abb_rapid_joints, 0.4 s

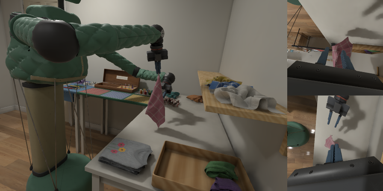R joints 81 32 -75 109 -96 83 -36, 732 30 1131, 10 30 -95, 92 34 20, 2. L joints 46 48 -55 101 -71 69 110, 725 148 937, -16 -78 -60, 97 -24 5, 39. Torso joints 752. Base. Camera 931 -849 1213, -29 92 -25, 94 32 8
T_ROB_R: MoveAbsJ [81.1,32.2,-75.4,109.3,-95.6,83.0,-36.4], vmax, fine, tool0;
T_ROB_R: g_MoveTo 1.7;
T_ROB_L: MoveAbsJ [45.7,47.9,-54.6,100.9,-70.7,68.5,109.9], vmax, fine, tool0;
T_ROB_L: g_MoveTo 38.9;
Set_torso [751.7];
Set_base [0.0,0.0,0.0];

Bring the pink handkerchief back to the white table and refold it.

T_ROB_R: MoveAbsJ [80.8,32.2,-75.0,108.5,-92.5,83.6,-46.5], vmax, fine, tool0;
T_ROB_R: g_MoveTo 0.4;
T_ROB_L: MoveAbsJ [44.1,45.1,-53.7,98.0,-64.7,70.7,106.4], vmax, fine, tool0;
